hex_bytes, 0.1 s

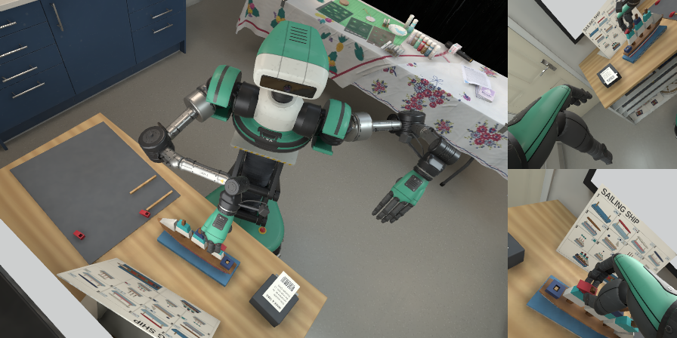R 55 957 368, 1 100 -3, -45 -2 -89, 12, tips 15 33 124, 23 61 125, 6 60 125, -11 43 56, -22 42 51. L 557 783 471, 0 100 0, 70 -1 72, 96, tips 15 12 123, 21 -106 124, 4 -106 125, -13 -107 122, -28 -104 102. Base. Camera 1146, 14 81 57, 98 -17 0

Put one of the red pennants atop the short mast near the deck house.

8017FC806800800800FFF800800800800800800800800800800800800800800800800800800800800800000800800800800800800800800800800800800800800800800800800
